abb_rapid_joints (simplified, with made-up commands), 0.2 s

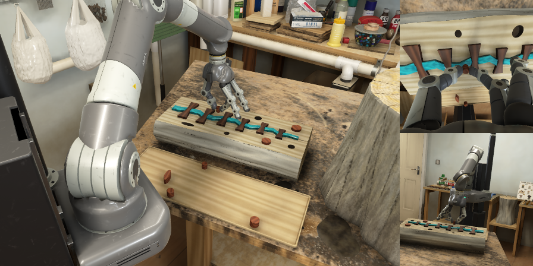R joints -53 49 -27 76 -1 72 69, 594 380 172, 2 -6 -100, 44 -90 7, 10, tips 0 -20 175, 30 102 173, 0 14 178, -30 98 176. Torso joints 843. Base. Camera -34 -510 794, 43 70 -57, 85 -52 0
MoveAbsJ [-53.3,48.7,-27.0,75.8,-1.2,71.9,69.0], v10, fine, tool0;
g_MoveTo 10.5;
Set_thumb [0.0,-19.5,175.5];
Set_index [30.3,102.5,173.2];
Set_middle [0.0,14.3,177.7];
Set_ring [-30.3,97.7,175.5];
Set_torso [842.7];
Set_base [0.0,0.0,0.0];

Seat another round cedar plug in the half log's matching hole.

MoveAbsJ [-50.1,55.2,-25.4,62.3,-3.7,78.7,64.7], v300, fine, tool0;
g_MoveTo 0.0;
Set_thumb [0.0,-11.3,172.5];
Set_index [30.3,100.7,174.1];
Set_middle [0.0,1.5,172.4];
Set_ring [-30.3,97.9,175.4];
Set_base [-0.1,0.0,0.0];
